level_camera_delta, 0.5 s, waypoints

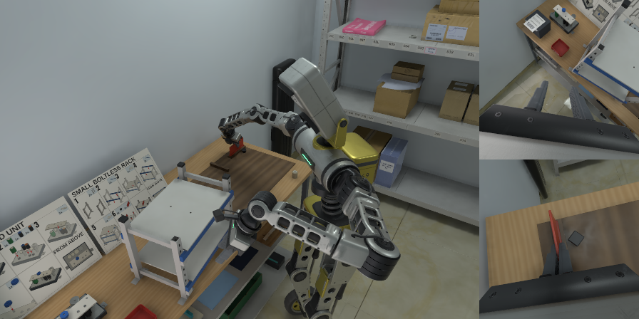R -52 1086 1788, 28 87 41, 83 0 -56, 3. L -74 760 678, -54 84 5, 9 0 100, 43. Base. Camera 1943, -2 55 83, 100 3 0

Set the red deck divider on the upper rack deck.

R500464500500500500497 B500500500
